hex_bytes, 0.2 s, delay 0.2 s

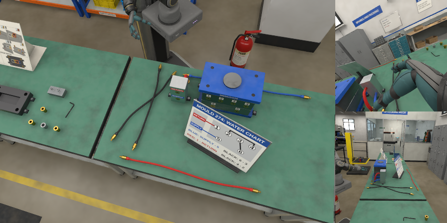R -191 988 908, 78 37 -51, -58 9 -81, 81, tips 13 -10 103, 18 89 104, 3 90 105. Base. Camera 1268, -6 91 41, 100 7 0

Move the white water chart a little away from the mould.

8027FE8088008008000008008008008008008008008008008E7902753
